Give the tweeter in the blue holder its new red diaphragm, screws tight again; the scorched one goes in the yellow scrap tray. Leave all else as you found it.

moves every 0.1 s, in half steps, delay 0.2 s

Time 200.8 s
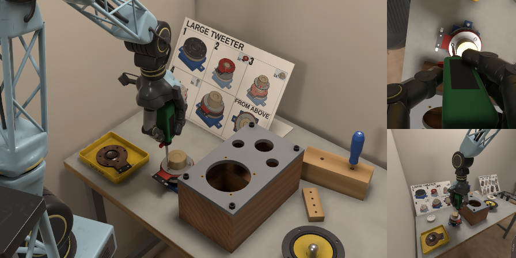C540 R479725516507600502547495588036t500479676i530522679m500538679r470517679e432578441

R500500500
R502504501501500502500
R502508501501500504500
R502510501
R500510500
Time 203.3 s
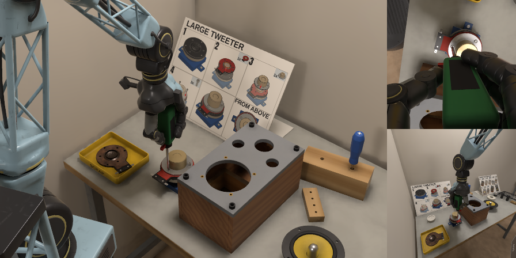C540 R479728516506600503546494589035t500479676i530521679m500538679r470516678e433579442

hold
hold
hold
R501512498
hold
hold
R501510498
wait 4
R499512498
hold
hold
hold
R500510500
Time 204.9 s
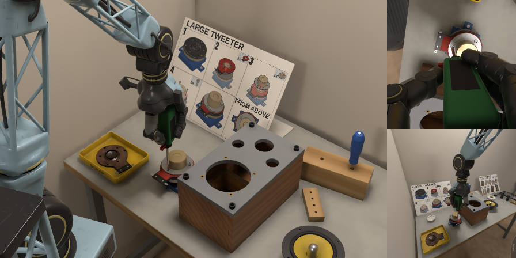C540 R479728516506600504546494589035t500480676i530522679m500539679r470516678e433579442

hold
hold
hold
R499512498
hold
R499510498
hold
hold
hold
R501512498
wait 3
R499504498500500500500
R501498498500496500500
R501496498499496502500
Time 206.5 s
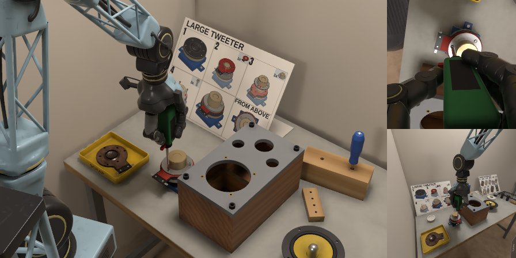C540 R479728516506600504546494588035t500480676i530522679m500539679r470516678e433579442

R501494498499496502500
R500494500500496500500r500500501
R500492500500496500500r500501501
R500488500r500501502
R501486498r500501501
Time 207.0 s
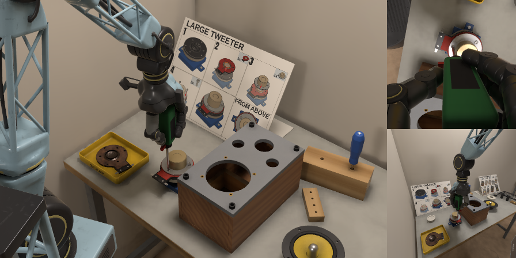C540 R479727516505600504542495591036t500479676i530522679m500538679r470516678e433579442

R499484496501508498500
R502482492501514498500
R519488482502512501500
R539496477
R554500489
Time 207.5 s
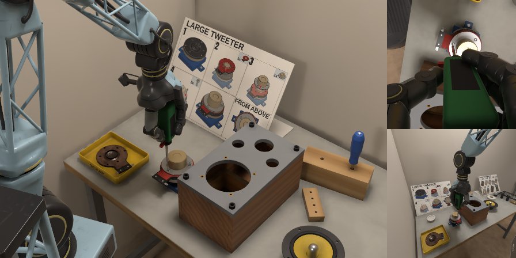C540 R479724515506600503546494589036t500479676i530522679m500538679r470517679e431578439

R557498511
R545498532
R529500541
R510504532
R501508519
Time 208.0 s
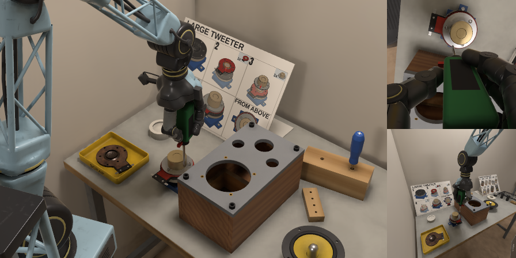C540 R492724517505600504548494588036t500479676i530522679m500538679r470517679e438580444

R500504506501500498500
hold
R500498500
hold
hold
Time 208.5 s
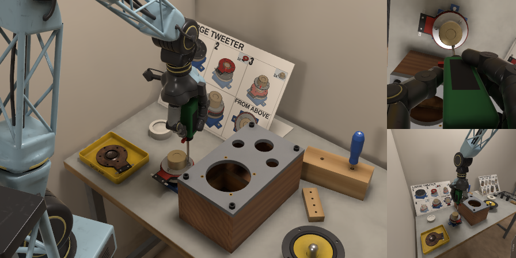C540 R493725520506600503548494588036t500479676i530522679m500538679r470517679e439580446

hold
R500498500501500498500
R501496502499500496500
hold
hold
R500498500
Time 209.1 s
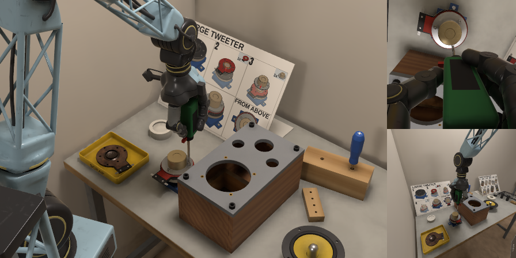C540 R493725520507600503548494588036t500479676i530522679m500538679r470517679e439580446

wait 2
R500504500
R500512500
R499514502
R500512500
R500512500
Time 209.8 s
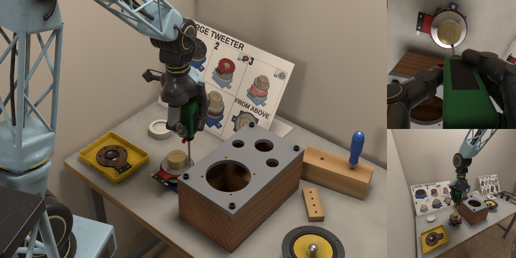C540 R493726521507600503547494588036t500479676i530522679m500538679r470517679e440580447

hold
hold
hold
hold
hold
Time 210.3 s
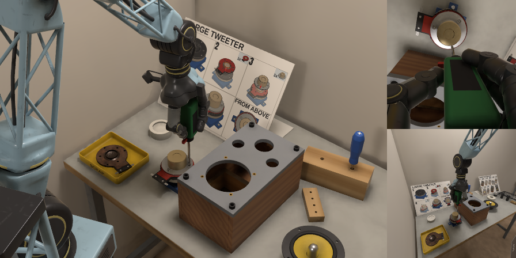C540 R493727521508600503547493588035t500480676i530522679m500539679r470517679e440581448

hold
hold
hold
hold
R500510500
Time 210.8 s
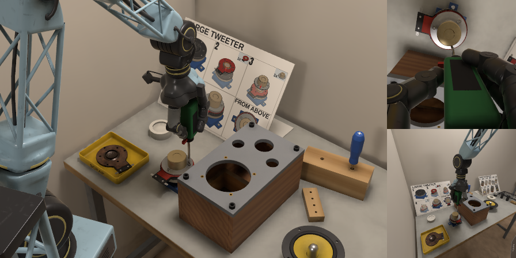C540 R493727521508600503547494588035t500480676i530522679m500539679r470517679e440581448

hold
hold
hold
hold
R500510500
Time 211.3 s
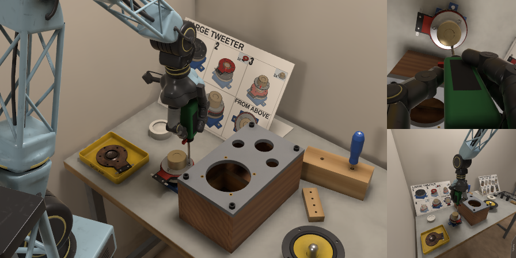C540 R493727521508600503547493588035t500480676i530522679m500539679r470517679e440581448

hold
R501510498
hold
hold
R500510500
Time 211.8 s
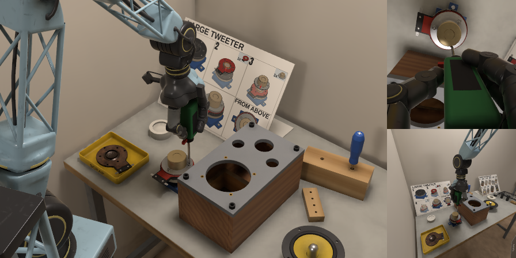C540 R493727521508600503547493588035t500480676i530522679m500539679r470517679e440581448

hold
R500510500
hold
hold
R500510500
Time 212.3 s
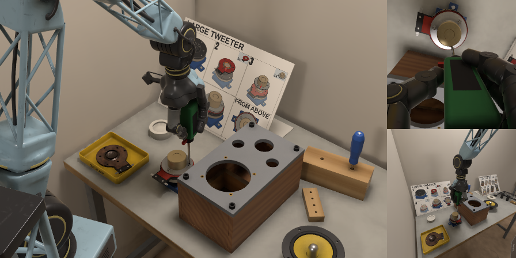C540 R493727521508600503547493588035t500480676i530522679m500539679r470517679e440581448

hold
hold
R501510498
hold
R500510500
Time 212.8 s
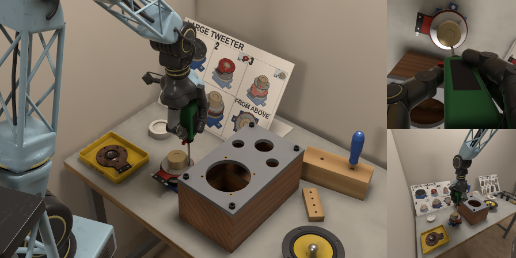C540 R493728521508600503547493588035t500480676i530522679m500539679r470517679e441581448

hold
hold
R501510498r500498498
Rr500498497
hold
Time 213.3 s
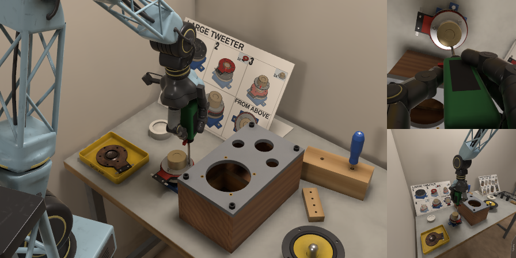C540 R493728521508600503546493589035t500480676i530521679m500539679r470518679e441581448

Rr500499498
R500512500r500500499
Rr500501502
R500510500
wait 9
R501504498499498502500
R501498498499494502500
